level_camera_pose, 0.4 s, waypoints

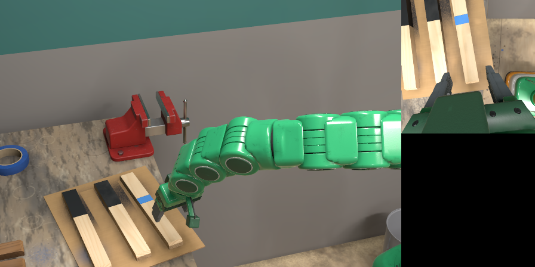R -47 1027 1133, -23 90 38, 87 1 49, 66. Camera 2012, 1 58 82, 100 -2 0
R488757533477590538587501549066

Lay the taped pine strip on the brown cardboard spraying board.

R489748532478590538587501549066
